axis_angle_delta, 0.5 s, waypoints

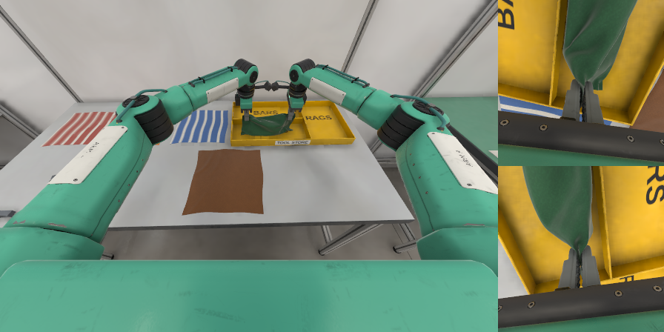R 793 -191 884, 13 1 -99, 99 2 13, 5. L 784 10 886, 13 -1 -99, -99 -3 -13, 4. Base. Head 0 52. Camera 133 -1 1357, 61 0 -79, 0 -100 0

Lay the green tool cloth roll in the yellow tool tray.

right position: -2.9 0.0 -1.7; rotation: 0.00 1.00 0.00 4.6; gripper: 0.2
left position: -2.9 -0.1 -1.7; rotation: 0.04 1.00 0.00 4.5; gripper: 0.2
base: 0.0 0.0 0.0
head: 0.1 0.0
